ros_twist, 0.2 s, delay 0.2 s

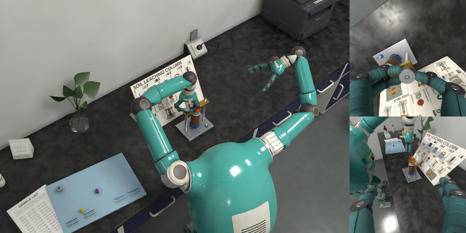R 417 -380 1145, 9 83 -55, 100 -8 4, 126, tips 0 -75 146, 12 74 147, -12 74 147. L 470 -6 1007, 1 1 -100, 28 96 1, 21, tips 0 20 130, 12 -18 130, -12 -18 130. Base. Camera -676 599 2467, 59 -28 -76, -40 -92 2

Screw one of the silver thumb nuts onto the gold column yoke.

right_twist: {linear: {x: 0.000, y: 0.000, z: 0.000}, angular: {x: 0.00, y: 0.00, z: 0.00}}
right_gripper: {position: 0.126}
right_thumb: {thumb_x: 0.000, thumb_y: 0.000, thumb_z: 0.000}
right_index: {index_x: 0.000, index_y: 0.000, index_z: 0.000}
right_middle: {middle_x: 0.000, middle_y: 0.000, middle_z: 0.000}
left_twist: {linear: {x: -0.002, y: -0.005, z: -0.001}, angular: {x: 0.02, y: 0.04, z: -1.99}}
left_gripper: {position: 0.006}
left_thumb: {thumb_x: 0.000, thumb_y: 0.000, thumb_z: 0.000}
left_index: {index_x: 0.000, index_y: 0.000, index_z: 0.000}
left_middle: {middle_x: 0.000, middle_y: 0.000, middle_z: 0.000}
cmd_vel: {linear: {x: 0.000, y: 0.000}, angular: {z: 0.00}}
